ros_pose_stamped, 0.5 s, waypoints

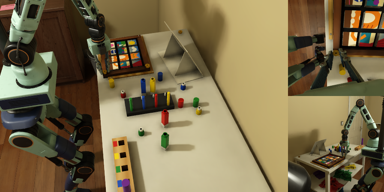R 319 140 853, -1 0 -100, 96 29 0, 24. Base. Camera 385 -901 1730, 8 68 -73, 99 -17 -4
pose: {position: {x: 0.3189, y: 0.1403, z: 0.8526}, orientation: {x: -0.594, y: -0.804, z: 0.000, w: 0.003}}
gripper: {position: 0.0236}
base: {forward: 0.0000, left: 0.0000, turn_left: 0.000}

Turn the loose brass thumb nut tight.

pose: {position: {x: 0.3189, y: 0.1390, z: 0.8515}, orientation: {x: -0.937, y: -0.350, z: 0.001, w: 0.002}}
gripper: {position: 0.0084}
base: {forward: 0.0000, left: -0.0001, turn_left: 0.000}
